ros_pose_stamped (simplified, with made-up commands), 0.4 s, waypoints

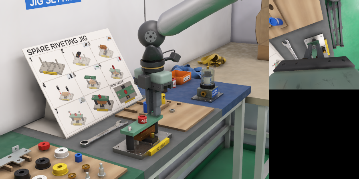R 455 431 86, 0 0 -100, -97 24 0, 16. Camera -113 1349 495, 54 -78 -30, -83 -56 -4
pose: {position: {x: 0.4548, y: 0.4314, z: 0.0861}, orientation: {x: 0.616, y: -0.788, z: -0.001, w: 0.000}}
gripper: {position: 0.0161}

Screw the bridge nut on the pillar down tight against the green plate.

pose: {position: {x: 0.4547, y: 0.4314, z: 0.0861}, orientation: {x: 0.616, y: -0.788, z: -0.001, w: 0.000}}
gripper: {position: 0.0311}
